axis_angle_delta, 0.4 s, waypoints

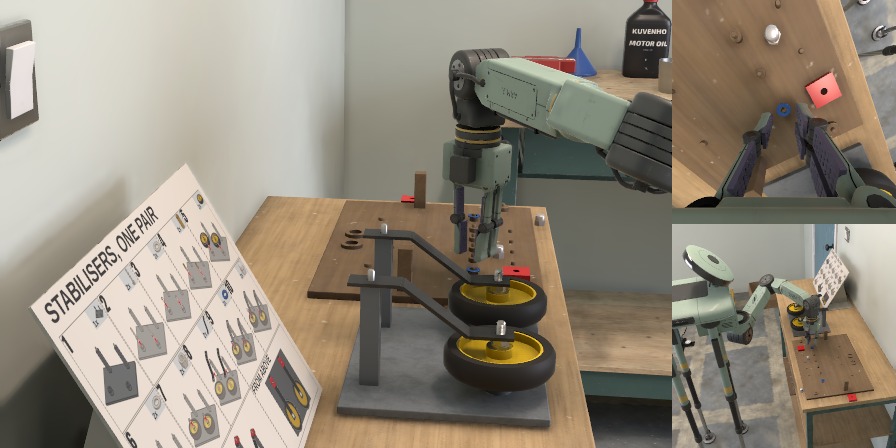R 611 -70 63, 0 0 -100, -79 62 0, 29. Base. Camera 785 1391 551, 2 -95 -30, -100 -2 0

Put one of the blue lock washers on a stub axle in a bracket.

position: -0.1 -0.3 -1.2; rotation: -0.21 -0.24 0.95 1.1
base: 0.0 0.0 0.0
